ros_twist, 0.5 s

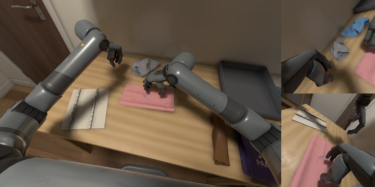R 513 -3 54, -3 -6 -100, 36 93 -6, 52, tips 17 13 123, 27 80 125, 6 81 125, -16 81 121. L 619 211 118, -8 2 -100, -90 43 8, 18, tips 17 -29 124, 25 -64 125, 6 -64 124, -14 -64 121. Base. Head 8 55. Camera 122 10 579, 57 8 -82, 14 -99 0

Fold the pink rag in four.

right_twist: {linear: {x: -0.016, y: 0.053, z: -0.030}, angular: {x: 0.14, y: -0.06, z: 0.58}}
right_gripper: {position: 0.052}
right_thumb: {thumb_x: 0.000, thumb_y: 0.000, thumb_z: 0.000}
right_index: {index_x: 0.000, index_y: 0.000, index_z: 0.000}
right_middle: {middle_x: 0.000, middle_y: 0.000, middle_z: 0.000}
right_ring: {ring_x: 0.000, ring_y: 0.000, ring_z: 0.000}
left_twist: {linear: {x: 0.024, y: 0.041, z: 0.014}, angular: {x: -0.06, y: -0.14, z: -0.12}}
left_gripper: {position: 0.018}
left_thumb: {thumb_x: 0.000, thumb_y: 0.000, thumb_z: 0.000}
left_index: {index_x: 0.000, index_y: 0.000, index_z: 0.000}
left_middle: {middle_x: 0.000, middle_y: 0.000, middle_z: 0.000}
left_ring: {ring_x: 0.000, ring_y: 0.000, ring_z: 0.000}
cmd_vel: {linear: {x: 0.000, y: 0.000}, angular: {z: 0.000}}
head: {pan: 0.00, tilt: 0.00}
